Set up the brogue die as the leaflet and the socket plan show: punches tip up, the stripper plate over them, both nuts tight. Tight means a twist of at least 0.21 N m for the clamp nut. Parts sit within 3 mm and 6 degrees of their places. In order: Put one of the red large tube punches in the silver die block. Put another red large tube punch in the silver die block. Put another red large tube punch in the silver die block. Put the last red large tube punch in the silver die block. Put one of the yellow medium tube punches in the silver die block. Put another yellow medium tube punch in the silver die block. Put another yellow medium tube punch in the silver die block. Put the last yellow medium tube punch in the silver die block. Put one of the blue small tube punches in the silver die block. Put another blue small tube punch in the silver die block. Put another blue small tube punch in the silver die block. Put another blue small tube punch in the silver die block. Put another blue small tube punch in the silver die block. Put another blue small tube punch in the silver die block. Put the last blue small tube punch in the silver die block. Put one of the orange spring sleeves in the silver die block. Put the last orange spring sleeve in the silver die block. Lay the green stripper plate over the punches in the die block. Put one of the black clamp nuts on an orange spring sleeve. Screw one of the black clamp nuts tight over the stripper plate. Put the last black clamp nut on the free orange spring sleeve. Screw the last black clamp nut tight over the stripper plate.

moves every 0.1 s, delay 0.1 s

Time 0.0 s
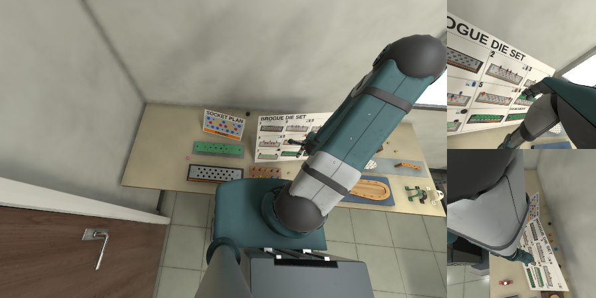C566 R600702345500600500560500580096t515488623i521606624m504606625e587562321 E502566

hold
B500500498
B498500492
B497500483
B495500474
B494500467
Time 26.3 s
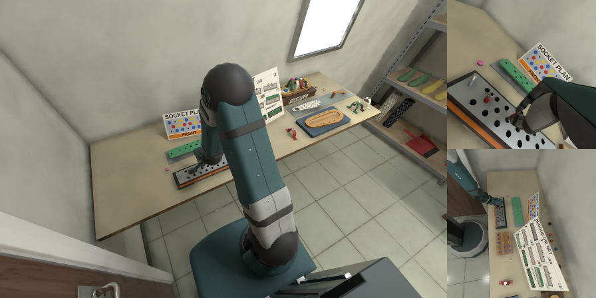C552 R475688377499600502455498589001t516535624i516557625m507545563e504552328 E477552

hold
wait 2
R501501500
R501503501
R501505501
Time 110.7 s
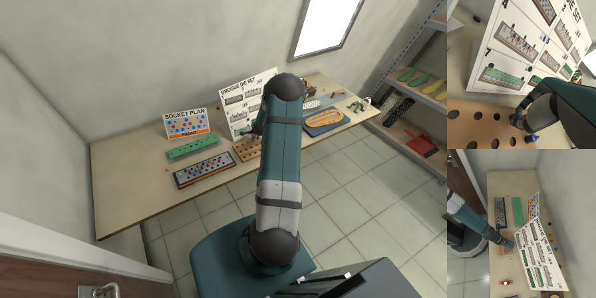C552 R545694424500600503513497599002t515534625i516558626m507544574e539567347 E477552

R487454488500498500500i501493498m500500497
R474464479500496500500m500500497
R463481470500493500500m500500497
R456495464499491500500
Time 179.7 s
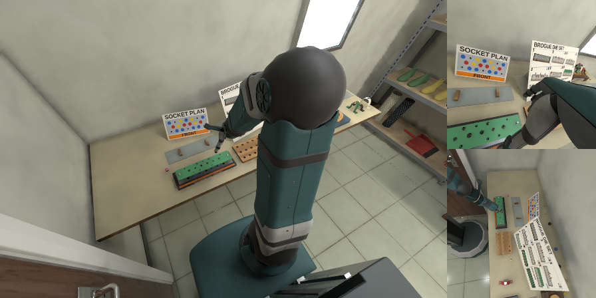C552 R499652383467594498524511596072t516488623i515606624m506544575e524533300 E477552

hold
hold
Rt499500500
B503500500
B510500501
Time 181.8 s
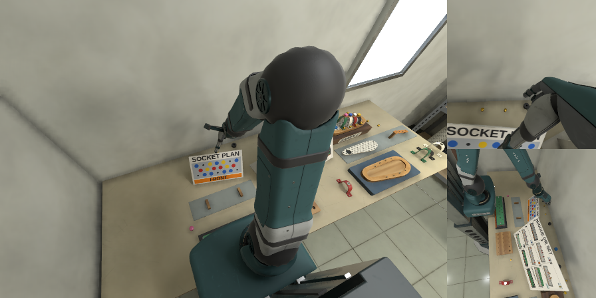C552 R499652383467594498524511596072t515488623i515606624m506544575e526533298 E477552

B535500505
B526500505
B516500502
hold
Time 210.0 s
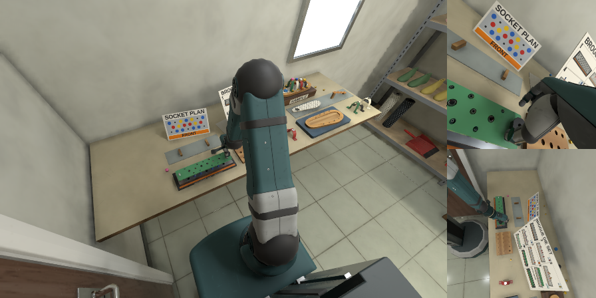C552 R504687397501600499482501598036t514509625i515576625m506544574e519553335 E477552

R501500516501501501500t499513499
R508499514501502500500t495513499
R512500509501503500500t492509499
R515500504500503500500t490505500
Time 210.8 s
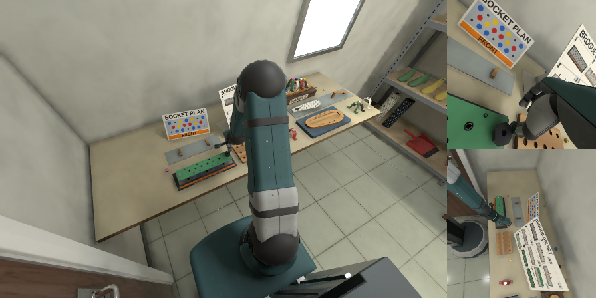C552 R509687402500600500486500599020t512525623i515576625m506544574e522554336 E477552

R498501486500499500500t502492501
R492501488500498500500t504492501
R488500491500497500500t506493501
R485500496500497500500t509495501
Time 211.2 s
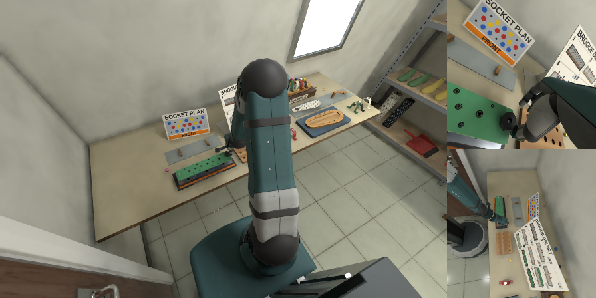C552 R509687397500600500486500599027t507519624i515576625m506544574e521553335 E477552

R485500502500497500500t511500501
R487500508500498500500t510504500
R490500512t508508500
R495499515t504510500
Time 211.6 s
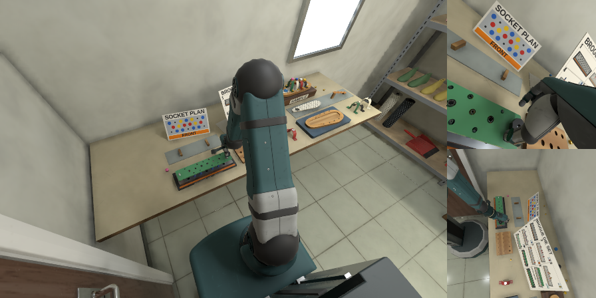C552 R504687396500600500482500598036t515509625i515576625m506544574e519553335 E477552

R501499515t500510500
R508499514501502500500t497509499
R512500510500503500500t495508499
R515501504500504500500t493504500
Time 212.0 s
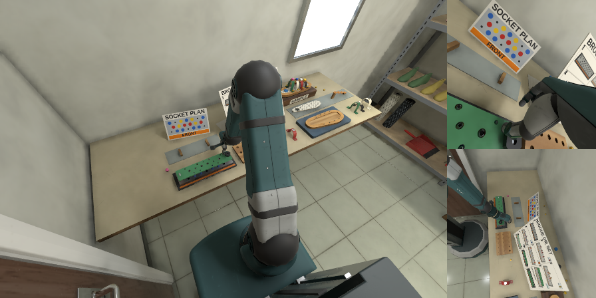C552 R503687401500600500482500598029t524516625i515576625m506544574e519555336 E477552

R515501498500503500500t491499500
R513501492500503500500t491496500
R509501488t492492501
R503501485500500500500t495490501
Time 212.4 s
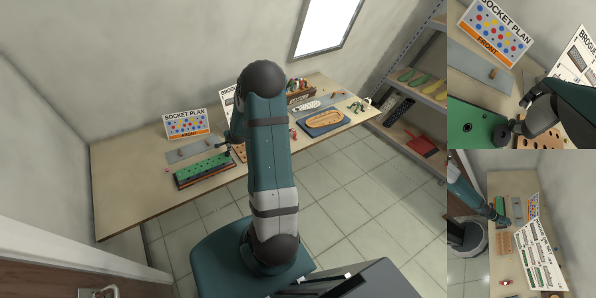C552 R509686402500600500487500599018t516527623i515576625m506544574e522554336 E477552

R498501485t498489501
R492500487500498500500t502489501
R488500491500497500500t504491501
R485500496500496500500t507494501
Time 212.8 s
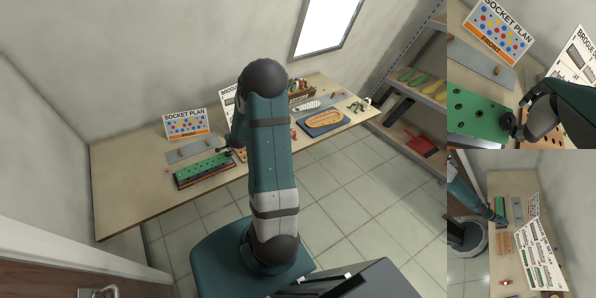C552 R510687397500600500487500599026t509519624i515576625m506544574e521553335 E477552

R485500502500497500500t509499501
R487500508500498500500t508503501
R491500512t507507500
R495500515t504510500
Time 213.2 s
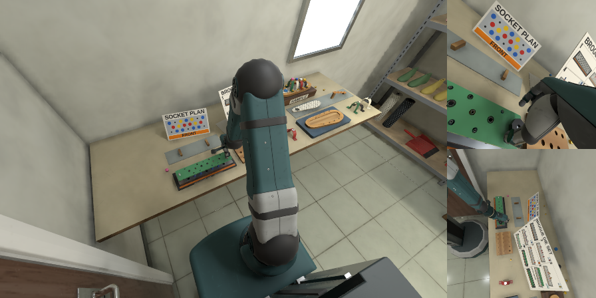C552 R504687397500600499482501598038t514507625i515576625m506544574e519553335 E477552

R501500515t501512499
R507499514501502500500t498513499
R512499511501503500500t494511499
R515500505500503500500t492506500
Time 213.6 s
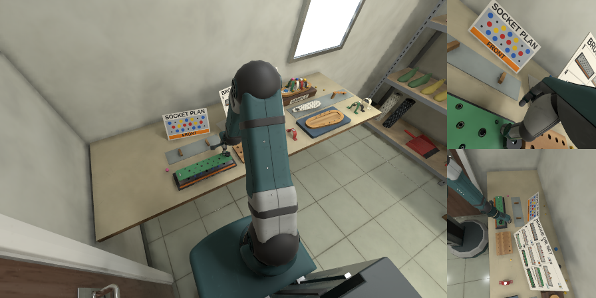C552 R504687402500600500483500599029t525516624i515576625m506544574e520555336 E477552

R515501498500503500500t490501500
R512501492t492497500
R509500488500502500500t494495500
R503500486500500500500t497492501
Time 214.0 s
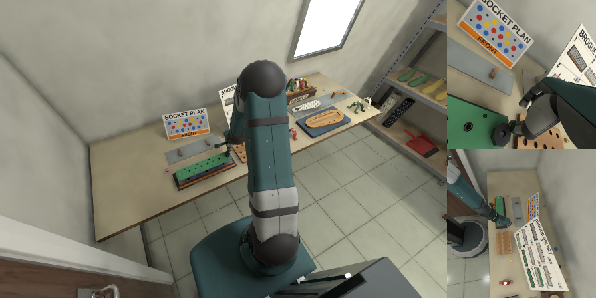C552 R509686402500600500487500599019t514526623i515576625m506544574e522554336 E477552

R499501486t499490502
R498500491t502490501
Rt505492501
Rt507494501
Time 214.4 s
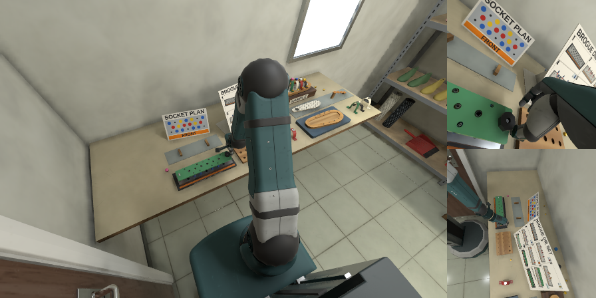C552 R510687397500600500487500599026t508519624i515576625m506544574e522553335 E477552

Rt507496501
Rt507498501
Rt507500500
Rt507502500
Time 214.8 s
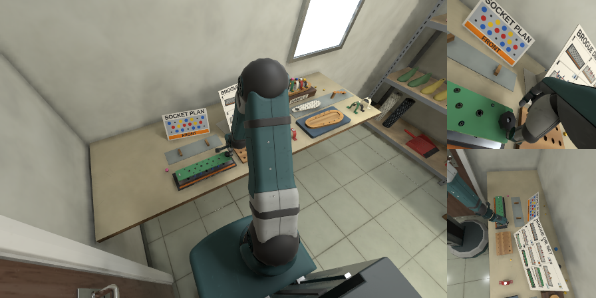C552 R510686397500600500487500599032t512513625i515576625m506544574e522553335 E477552

Rt506503500
Rt506504500
R498500500500500500500t506505500
R493500498500499500500t506506500
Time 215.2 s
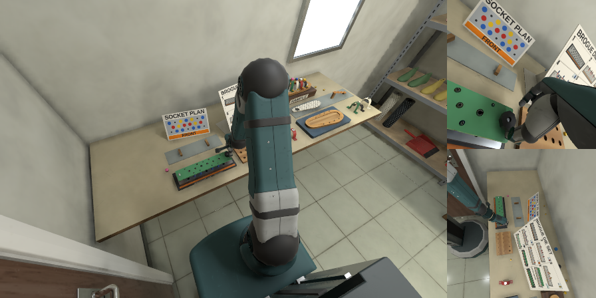C552 R510686397500600500487500599033t514512625i515576625m506544574e522553335 E477552

R490500496500498500500t507507500
Rt507508499
R497500500t507510499
R499500502t504510499
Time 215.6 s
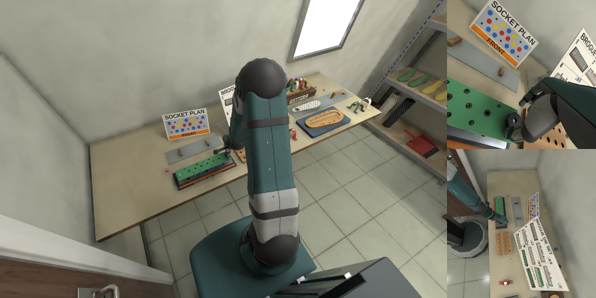C552 R507687395500600499484501599032t517513625i515576625m506544574e521552335 E477552

Rt503510499
Rt501510499
Rt501511499
Rt500512499
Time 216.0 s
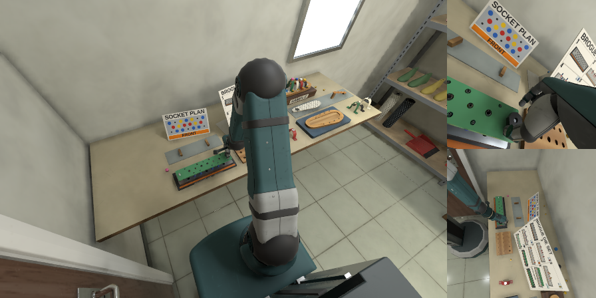C552 R507687395500600499484501599031t518514624i515576625m506544574e520553335 E477552

R499499503t500512499
R497499504501499500500t499512499
R494499505t499513499
R493499505t499513498
R493499505500499500500t500514498
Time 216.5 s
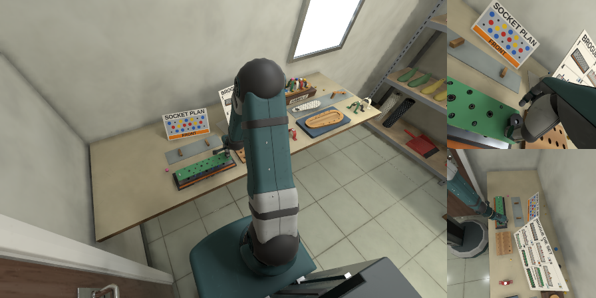C552 R506687395500600499483501599031t516514625i515576625m506544574e520553335 E477552

R494499507t500515498
R494499508501499500500t500515498
R494499508t498516498
R495499509
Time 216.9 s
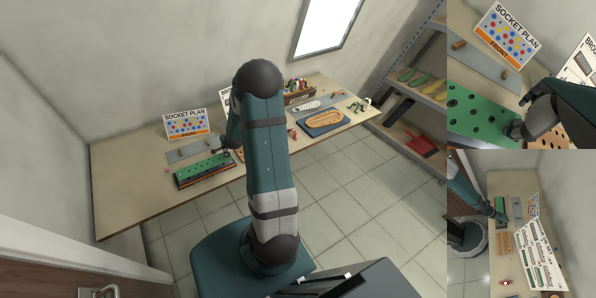C552 R504687396500600499482501598030t519516625i515576625m506544574e519553335 E477552

R497499509t495514498
R498500509t494508498
R499499507t492504499
R500499507t492499500
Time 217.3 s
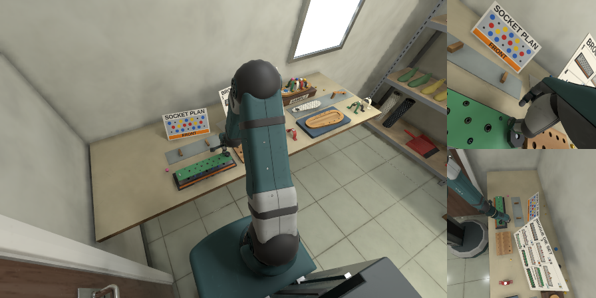C552 R503687399500600500482500598016t518530623i515576625m506544574e519554336 E477552

R501500506t494494500
R502500505t496492501
R503500505500501500500t498491501
R504500504t499490501
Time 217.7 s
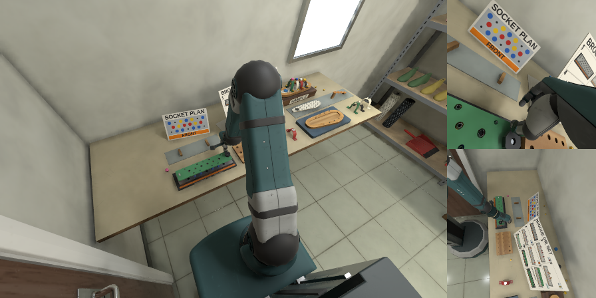C552 R503686401500600500482500598017t513528623i515576625m506544574e519554336 E477552

R505501503500501500500t499489501
R506501502500501500500t499489501
R507501501500502500500t498489501
R507501499t498489501
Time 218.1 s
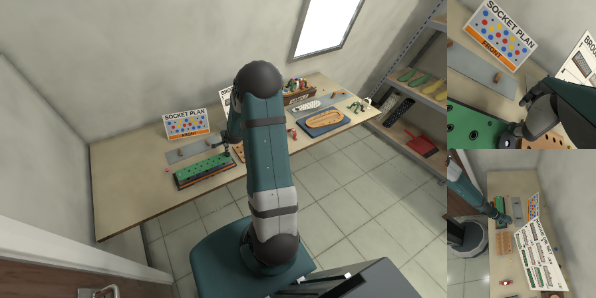C552 R505686403500600500484500599023t515522624i515576625m506544574e520555337 E477552

R506501498500501500500t498488501
R506501497500501500500t498488501
R506501496t498488501
R506502494500501500500t499488500
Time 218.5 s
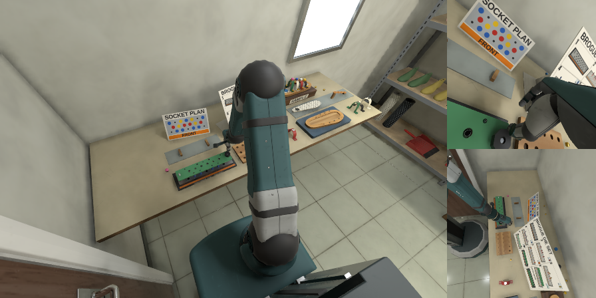C552 R508686403500600500486500599025t514520624i515576625m506544574e521555337 E477552

R506502493t500488500
R505502493499501500500t502488500
R504501493t504488501
R503501492500501500500t506489501
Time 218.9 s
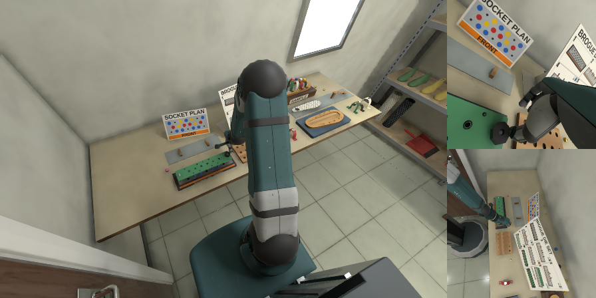C552 R509686402500600500487500599028t510517624i515576625m506544574e522554336 E477552

R502501492
R501501492t508492500
R500501492
R499501491500500500500t509492500
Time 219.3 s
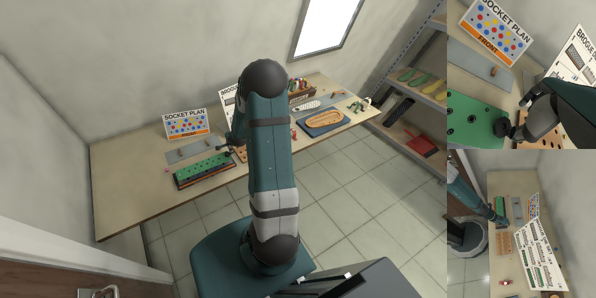C552 R510686400500600500487500599028t511517624i515576625m506544574e522554335 E477552

R497501491
R501500501t510489501
Rt513488501
Rt514490501
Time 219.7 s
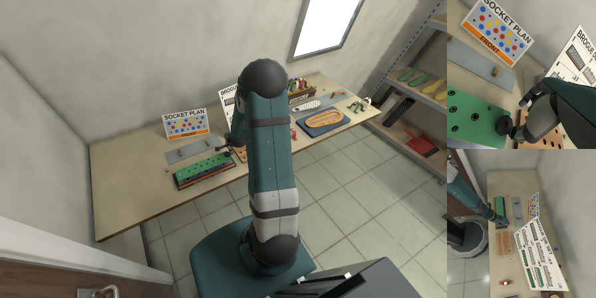C552 R510686400500600500486500599030t511515624i515576625m506544574e521553335 E477552

Rt514493501
Rt514495501
Rt515495501
R505502497500502500500t516493500i500503500
R515503498500505500500
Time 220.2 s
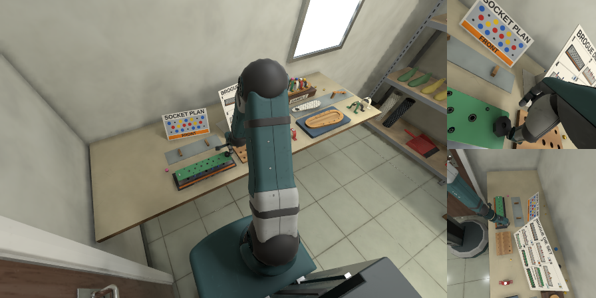C552 R510686400501600500486500599031t511514625i515576625m506544574e521553335 E477552

R518503495499505501500t516493499
R510501489
R500499485500500500500t502499499
R494500485500498500500t491505500
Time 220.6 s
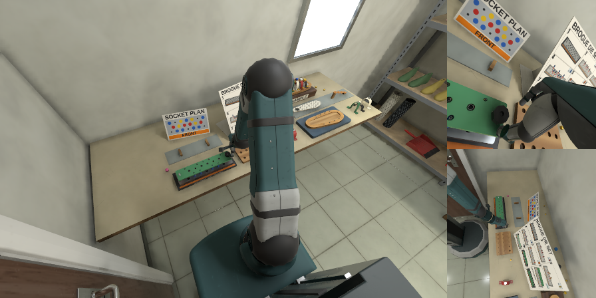C552 R514687397500600499491501600039t528508624i515579625m506544574e524553335 E477552

R491500488500496499500t488506500
R490500492501493497500t490505500
R490500495501491496500t495503500
R489501496501491495500
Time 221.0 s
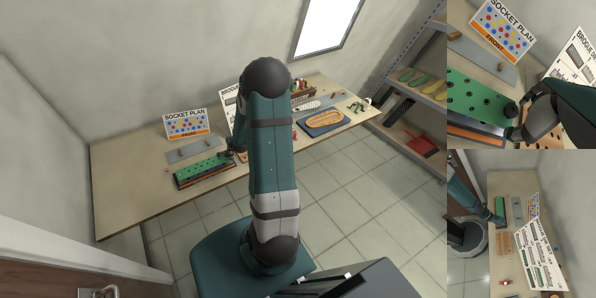C552 R511687392503600501483500599034t516513624i515579625m506544574e522552334 E477552

R491501497501490495500
R494500498502488493500
R496500498503486491500
R497500498504485491500
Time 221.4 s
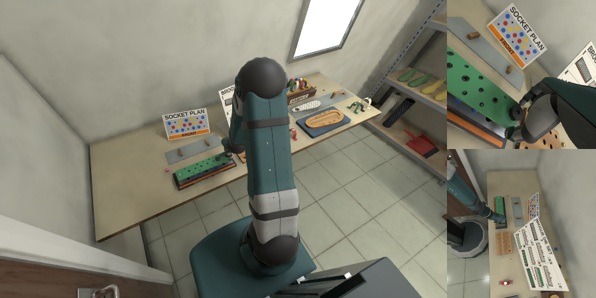C552 R508687391510599503471500596033t515514624i515579625m506544574e520552333 E477552

R497500498504486491500
R498500499505486491500
R498501499506485490500
R498501498507485490500
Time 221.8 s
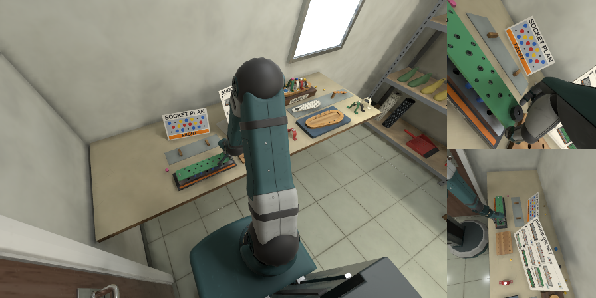C552 R508687391523596514449500586033t515514624i515579625m506544574e519552333 E477552

R498501497507486490500
R499501497508486490500
R499501498509487490500
R499501498508489492500
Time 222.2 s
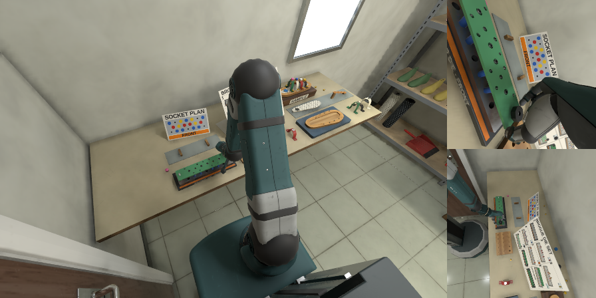C552 R508687391533590530433500574033t515514624i515579625m506544574e517553334 E477552

R499501498507492494500
R500501498506493495500
R500501499505494496500
R500501500503497497500
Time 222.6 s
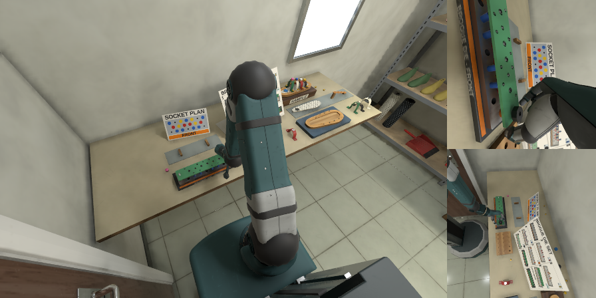C552 R508687391536583542424500565033t515514624i515579625m506544574e516555336 E477552

R500500500501499499500
hold
hold
R499500500
R498499500
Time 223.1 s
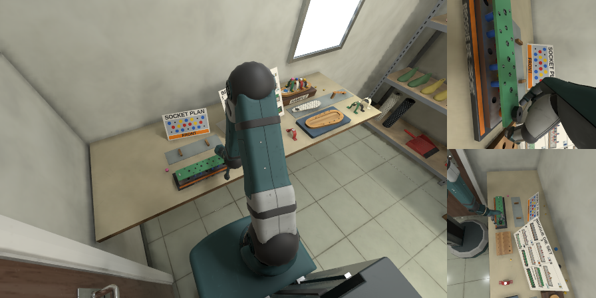C552 R507687391537582544423500564033t515514624i515579625m506544574e516555336 E477552

R498499500
hold
hold
Rt500504500i500495500
hold
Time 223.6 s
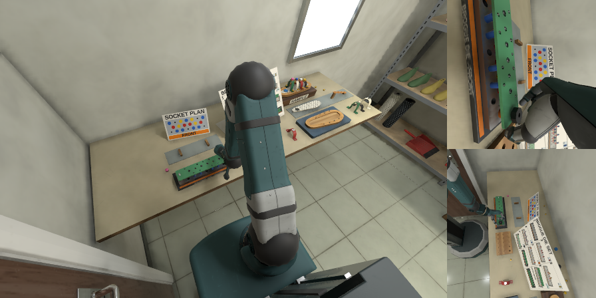C552 R507687391536582544423500564033t515514624i515579625m506544574e516555336 E477552

R500500500500500500500t500504500i500495500
Rt500504500i500495500
Rt500504500i500495500
Rt500504500i500495500
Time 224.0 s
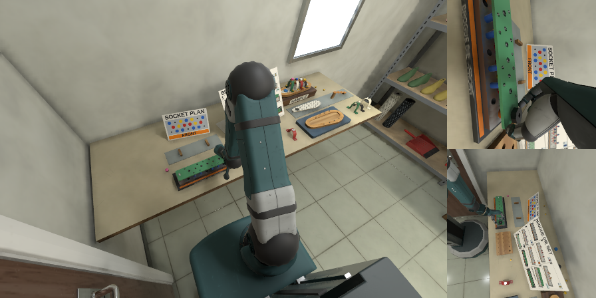C552 R507687391536582544423500564024t515519624i515572625m506544574e516555336 E477552

Rt500504500i500495500
Rt500504500i500495500
Rt500504500i500495500
Rt500504500i500495500
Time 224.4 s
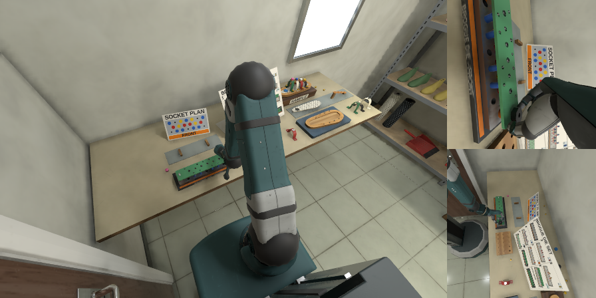C552 R507687391536582544423500564017t515524624i516567626m506544574e516555336 E477552

Rt500504500i499500500
Rt500504500
Rt500504499i501493498
Rt500511497i502484496m500500497
Rt501518495i503477493
Rt502519494i504478492m500500497
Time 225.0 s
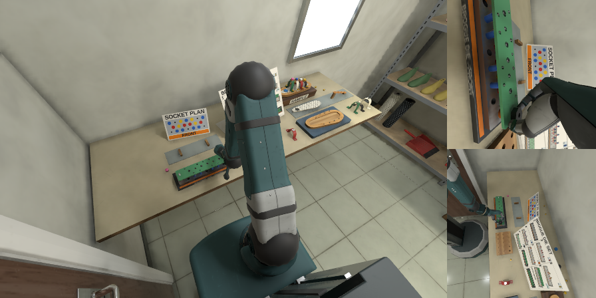C552 R507687391536582544423500564013t515527624i515566626m506544574e516555336 E477552

R501500500500501501500t502520494i504478492m500500497
R501500501497503503500m500500497
R501499501495505504500t501520494m500500497
R501499501494507505500m500500497
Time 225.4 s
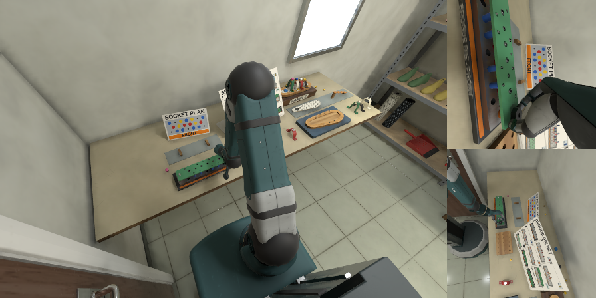C552 R507687391536583543424499565012t516527624i516564626m506544569e516555336 E477552

R501499501493508506500
R501499502492510508500m500500497
R502499502491513509500
R502499502491514510500t504521494m500500497
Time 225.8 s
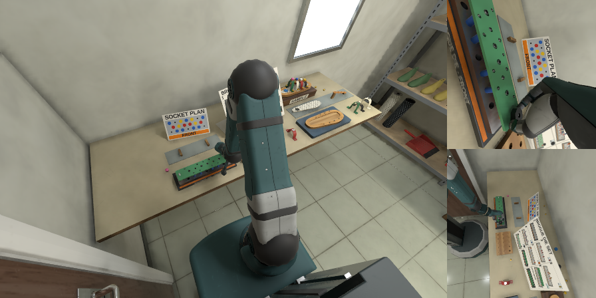C552 R507687391532590530432499573012t514527624i516564625m506544566e517553334 E477552

R502499502492515510500
R503499502493515510500
R504499502494515510500t508521493i502480493m500501499
R504499502494515509500
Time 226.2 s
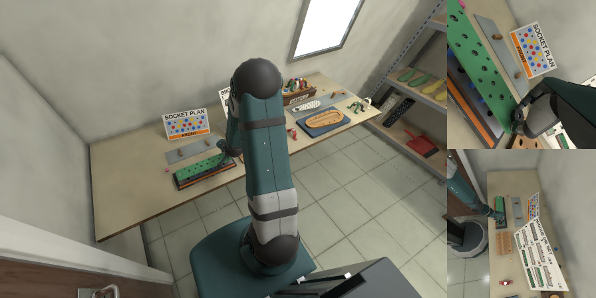C552 R507687391523596514448499586012t511527624i516563625m506544563e518552333 E477552

R504499501495515509500
R504499501496515509500t509522493
R505499501497515509500
R505499501497515509500
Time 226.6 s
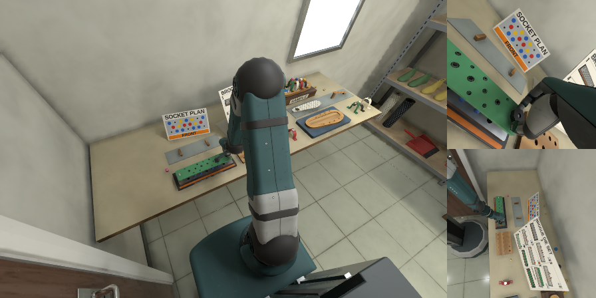C552 R507687391511599504467500594013t511526624i515563625m506545563e519552333 E477552

R505499500497515509500t510522493
R505499500498515510500
R505500500499515510500t511522493i503480493
R505500499499515510500
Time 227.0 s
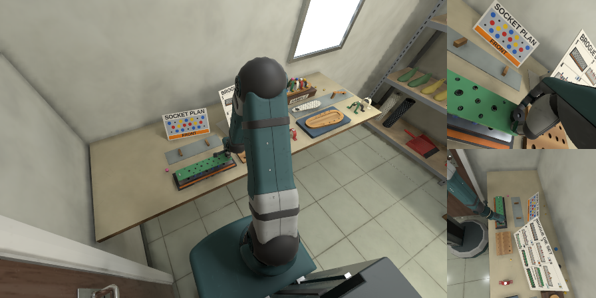C552 R507687391498600500487500599013t510527624i515563625m506545563e520552333 E477552

R505500499499515510500t513522493
R505500499500515510500
R506500499500515510500
R506500498501515511500
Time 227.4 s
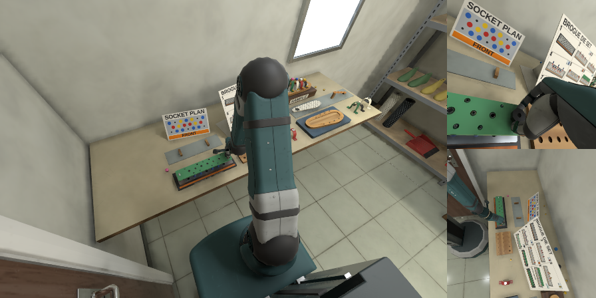C552 R507687391486599501504500600013t509527624i515564625m506545563e521552334 E477552

R506501498502515511500t515522493
R506501498502515512500
R507501497502515512500
R507501496504515513500t504519494
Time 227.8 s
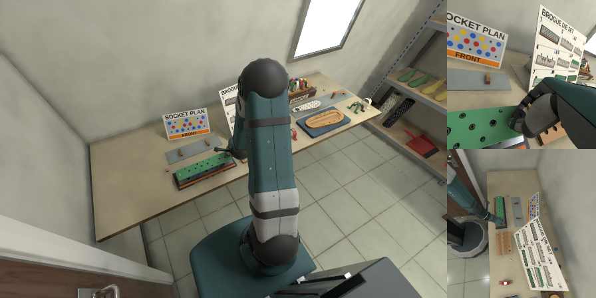C552 R507687392470595509527500596011t519529624i515564625m506545563e522553335 E477552

R507501496504514513500
R507501496504512511500
R508502496504510509500
R508501494503508508500t495515495i503480492
